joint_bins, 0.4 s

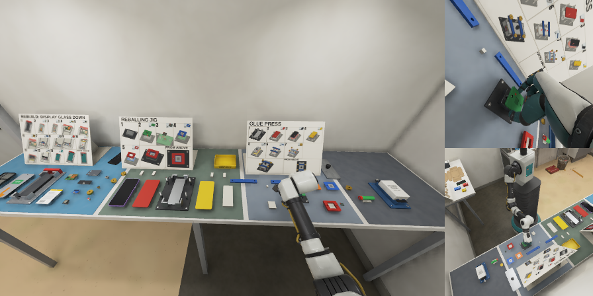R joints 16 23 92 -5 -72 5, 507 -457 44, -6 -39 -92, 98 -20 2, 30, tips 15 16 124, 15 75 125, 6 45 63, -10 42 56, -22 42 51. Torso joints 363. Base. Camera 92 -19 657, 79 -14 -60, -17 -99 0

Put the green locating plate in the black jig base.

126 126 122 125 135 129 39 128 128 128 128 128 128 128 128 128 128 128 128 128 128 128 128 128 128 128
